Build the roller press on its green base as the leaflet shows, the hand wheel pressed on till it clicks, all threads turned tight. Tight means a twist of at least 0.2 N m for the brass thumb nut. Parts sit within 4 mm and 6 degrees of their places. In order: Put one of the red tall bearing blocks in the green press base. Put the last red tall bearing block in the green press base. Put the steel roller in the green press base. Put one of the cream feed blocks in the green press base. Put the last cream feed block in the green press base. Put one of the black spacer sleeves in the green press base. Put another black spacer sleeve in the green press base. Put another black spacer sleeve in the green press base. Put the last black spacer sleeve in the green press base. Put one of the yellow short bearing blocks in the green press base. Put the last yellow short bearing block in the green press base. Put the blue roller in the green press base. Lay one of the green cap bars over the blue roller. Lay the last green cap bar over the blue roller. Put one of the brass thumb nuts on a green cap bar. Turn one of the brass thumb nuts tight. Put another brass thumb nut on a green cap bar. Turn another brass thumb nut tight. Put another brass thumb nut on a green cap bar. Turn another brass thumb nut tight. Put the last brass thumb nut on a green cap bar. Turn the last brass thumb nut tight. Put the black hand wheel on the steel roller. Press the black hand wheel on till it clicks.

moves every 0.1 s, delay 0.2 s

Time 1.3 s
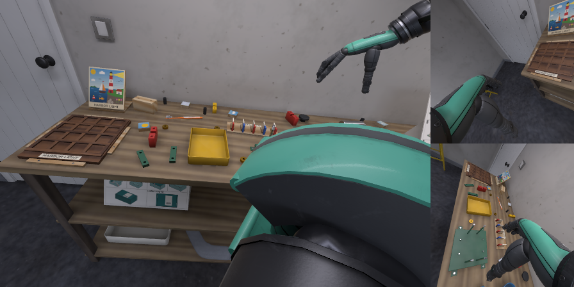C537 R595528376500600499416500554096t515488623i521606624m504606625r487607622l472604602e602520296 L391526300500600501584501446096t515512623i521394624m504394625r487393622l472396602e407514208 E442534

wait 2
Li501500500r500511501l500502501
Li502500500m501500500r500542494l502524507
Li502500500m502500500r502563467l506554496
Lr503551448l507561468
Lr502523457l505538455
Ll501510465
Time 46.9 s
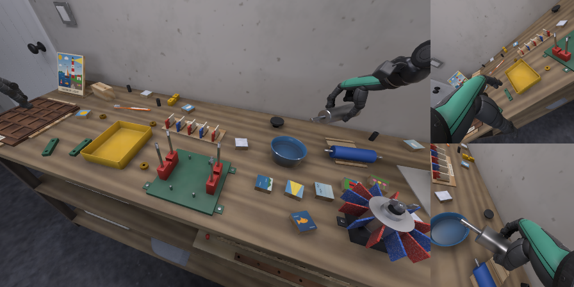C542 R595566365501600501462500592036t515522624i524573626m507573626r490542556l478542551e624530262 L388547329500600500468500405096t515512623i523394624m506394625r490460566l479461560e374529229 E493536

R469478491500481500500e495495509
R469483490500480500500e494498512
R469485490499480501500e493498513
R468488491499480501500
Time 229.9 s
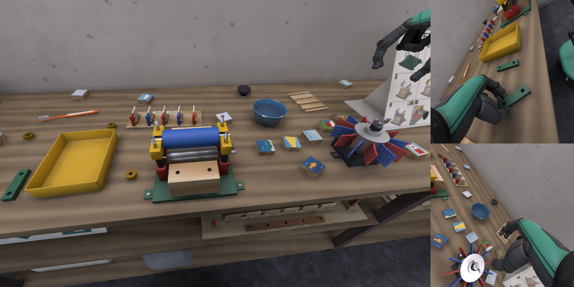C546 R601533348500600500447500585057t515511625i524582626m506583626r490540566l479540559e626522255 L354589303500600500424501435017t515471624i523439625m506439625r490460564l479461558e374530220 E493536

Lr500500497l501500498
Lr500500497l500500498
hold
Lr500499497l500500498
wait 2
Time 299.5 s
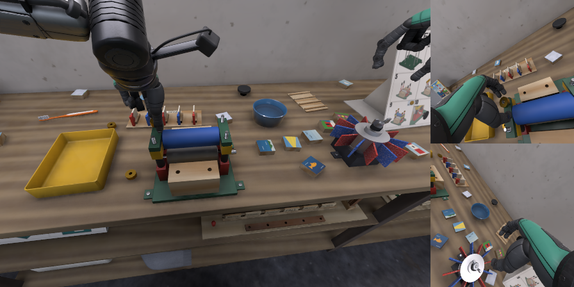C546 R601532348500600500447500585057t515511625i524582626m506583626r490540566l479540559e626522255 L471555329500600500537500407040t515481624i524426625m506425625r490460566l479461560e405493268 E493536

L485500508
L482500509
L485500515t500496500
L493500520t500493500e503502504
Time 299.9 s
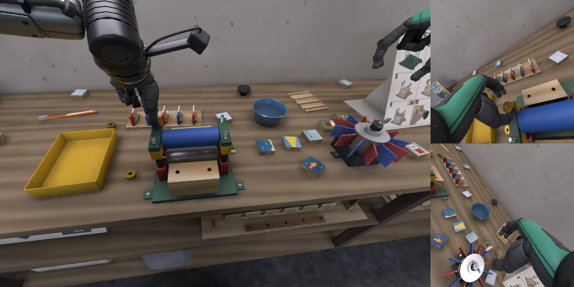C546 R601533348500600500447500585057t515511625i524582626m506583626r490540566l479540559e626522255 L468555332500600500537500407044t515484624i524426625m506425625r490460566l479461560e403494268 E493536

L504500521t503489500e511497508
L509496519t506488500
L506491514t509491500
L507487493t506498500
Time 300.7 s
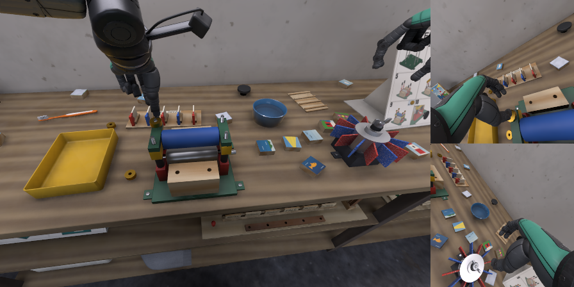C546 R602533348500600500447500585057t515511625i524582626m506583626r490540566l479540559e626522254 L469551335500600500537500407036t517477624i524426625m506425625r490460566l479461560e405493268 E493536

L502500500499473500500e523491511
L501505501500472500500
L500514500500476500500
L499517499500483500500
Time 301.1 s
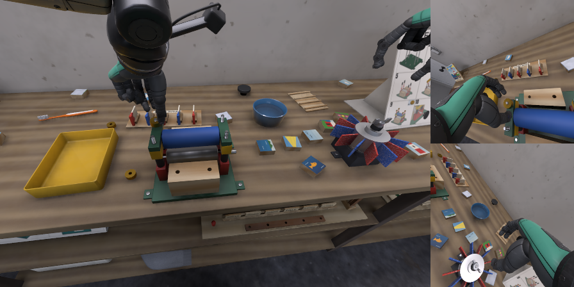C546 R601532347500600500447500585057t515511625i524582626m506583626r490540566l479540559e626523255 L472550328500600500563500423040t515481624i524426625m506425625r490460566l479461560e411489269 E493536

hold
L500502500
hold
hold
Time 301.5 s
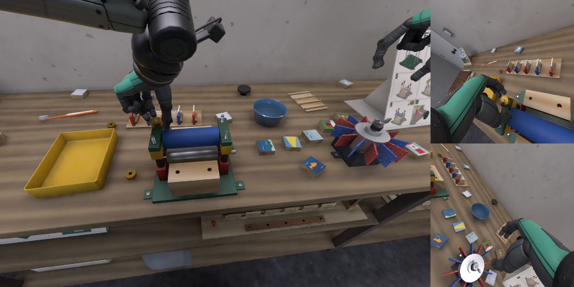C546 R601533348500600500447500585057t515511625i524582626m506583626r490540566l479540559e626522255 L471555329500600500578500437040t515481624i524426625m506425625r490460566l479461560e417490274 E493536

L500501501t500494500i500506500m500506500
L499503502t500489500i500511500m500511500
L499502502t500491500i500509500m500509500
Lt501486497i499506499m500506498r500500499l500500499
Lt503471488i498513495m499513493r500500497l500500497
Lt506457475i497521490m499522488l501500497
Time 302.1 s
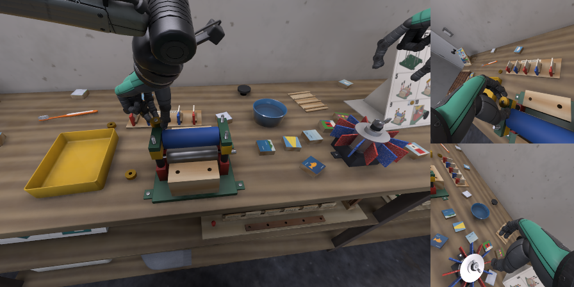C546 R601532348500600500447500585057t515511625i524582626m506583626r490540566l479540559e626522255 L471555329500600500577500437023t515472624i524435626m506433626r490460566l479461560e417490274 E493536

Lt505464480i497518492m499519490r500500497
Lt504467483i497519493m499521491r500500497l501499498
Lt503468484i497518493l500500498
Lt503469485i497518494m499520492r500500497l500500498
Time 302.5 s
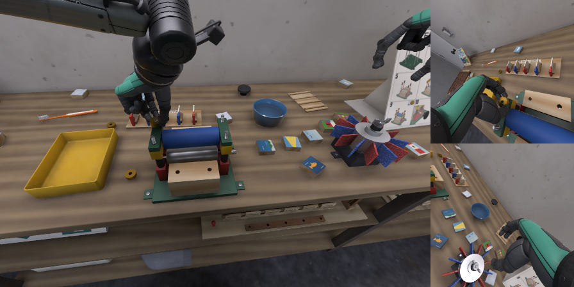C546 R602533348500600500447500585057t515511625i524582626m506583626r490540566l479540559e626522255 L471556329500600500577500437015t516466623i524437624m507434624r490460563l479461557e417491274 E493536

Lt502471487i497515495m500518493r500500497l500500498
L500499500500502500500t502474489i497514495m500516493l500499498
L500499499500511500500t501477491i498513496m500515494r499499498l500499498
L500499499500522500500t501480492i499511496m499514494r499499498l500499498e482500489
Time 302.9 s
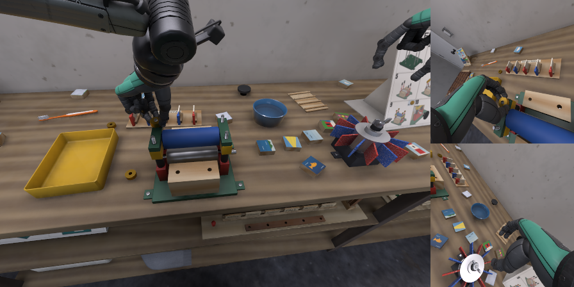C546 R601532348500600500447500585057t515511625i524582626m506583626r490540566l479540559e626522255 L471555329500600500577500437016t516466623i523437625m505434625r491460559l479460554e417490274 E493536

L499499500500535500500t500481493i499510497m500513495
L499499500499543500500t500482494m500512496r500499499l500499499
L499500500499547500500t500481493i498508497e461515478
L499500500500547500500t501477491i498509497m500512495r500498499
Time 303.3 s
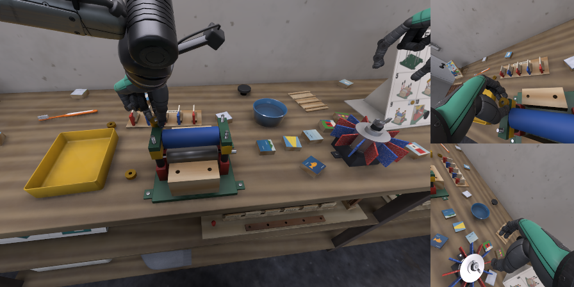C546 R601532347500600500447500585057t515511625i524582626m506583626r490540566l479540559e626522255 L471555329500600500556500417016t516468623i524438625m506435625r490459557l478459552e411491271 E493536

L499500500500547500500t501474489i498510496m500513494
L498500501499548499500t502470487i498513495m500515493e472523481
L498501502499548499500t502469486
L499500502499548499500t502468485
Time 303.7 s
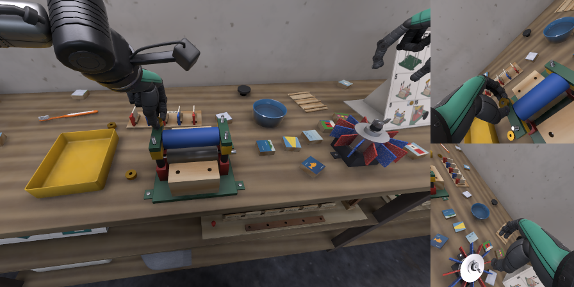C545 R601533348500600500447500585057t515511625i524582626m506583626r490540566l479540559e626523255 L471556329499600500493500400017t516468624i523438624m506436625r490457556l478458551e396499263 E493536

L499500502499548499500
L500501502499548499500t501470487
L500501503499548499500e505517515
L501501503499548499500t500472488i499511496m499513494
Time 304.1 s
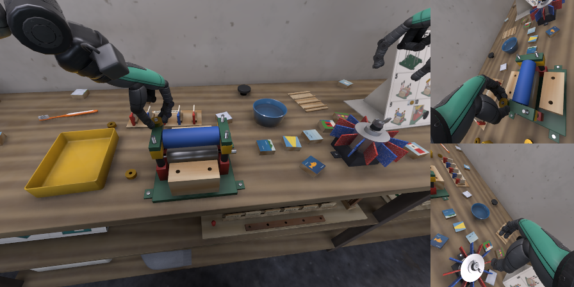C546 R602532348500600500447500585057t515511625i524582626m506583626r490540566l479540559e626522255 L471555329499600500431499427016t516468624i523439624m507436625r490457556l478458551e389508259 E493536

L501501503499548499500t499473489m499512495
L502501502499547499500t497474489i499510497m499511496
L502500502499541499500e524508527
L503500502499533499500t496475490i498509497m500510496
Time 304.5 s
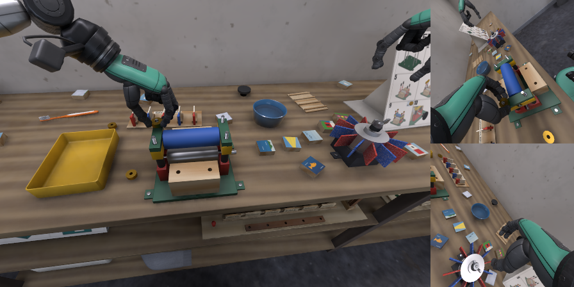C545 R601533348500600500447500585057t515511625i524582626m506583626r490540566l479540559e627523255 L470556329499600500403499477016t518469624i524438624m506437624r490457556l478458551e393515267 E493536

L503500502499519500500
L503500501499508500500t495476491
Lt494477491m499509496
hold
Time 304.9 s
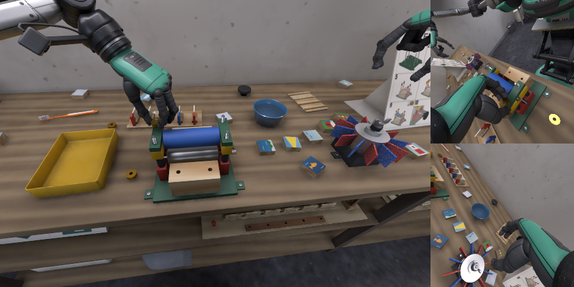C546 R602532348500600500447500585057t515511625i524582626m506583626r490540566l479540559e627523255 L470555330500600501404500529016t519468624i524438625m506437625r490457556l478458551e400517275 E493536

L503501501499501500500t493476490
L504501501499508500500t494474489i498511496m500511495
L504500502499517500500t494472488i498512496
L504500502499527500500t494470487i498513496m500512495e524499518
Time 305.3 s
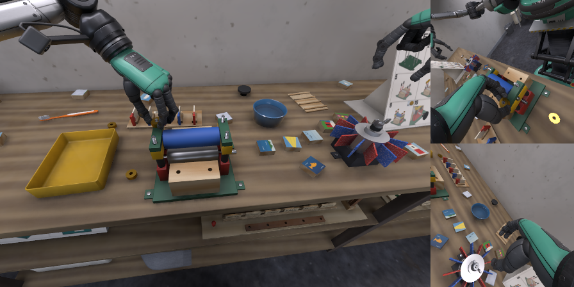C545 R602532348500600500447500585057t515511625i524582626m506583626r490540566l479540559e627523255 L470555330500600501406500533016t519468624i524437625m505437625r490457556l478458551e401518275 E493536

L504500502499532500500t494470486i498513495e529498520
L504500501499530500500t493470486i498514495e527499517
L505500501499524500500t492471487i498514495e522500512
L505500501499515500500
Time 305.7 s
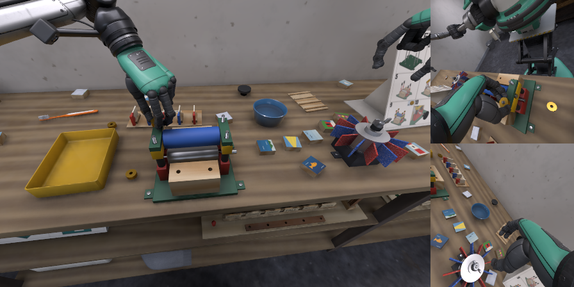C546 R602532348500600500447500585057t515511625i524582626m506583626r490540566l479540559e627523255 L470555330500600500424500565016t519468623i524437625m506437625r490457556l478458551e408517280 E493536

hold
Lt490473488i498513495m500511495
Lt490474488
Lt494481493i499509497m500508497
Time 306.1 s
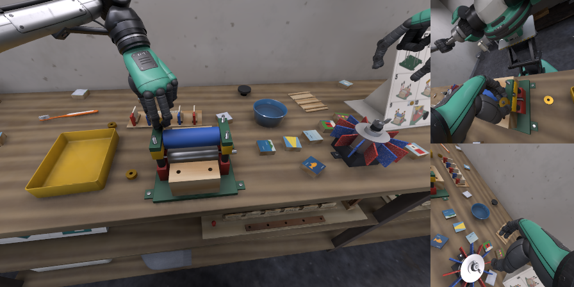C546 R602532348500600500447500585057t515511625i524582626m506583626r490540566l479540559e627523255 L470555330500600500436500577016t519468623i524437625m505437625r490457556l478458551e414518284 E493536

L505500500t497493498i499503499m500503499
Lt500501500i500499500m500499500
L504500500t499501500
Lt498501500i500498500m500498500
Lt497501500i500498500m500497500
Lt496505500i500494500m500494500r500501501l500501501
